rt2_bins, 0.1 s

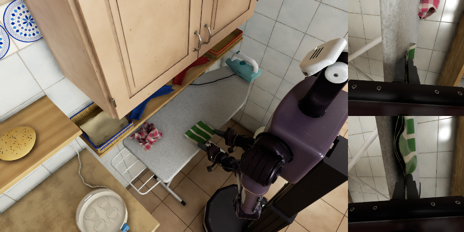R 400 -105 898, 96 10 -25, 25 0 97, 4. L 414 28 898, 97 -5 -25, 25 -1 97, 4. Base. Camera 51 623 2140, 40 -42 -81, -74 -67 -2

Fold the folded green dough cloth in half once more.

0 128 128 128 128 128 128 255 128 128 128 128 128 128 255 128 128 128
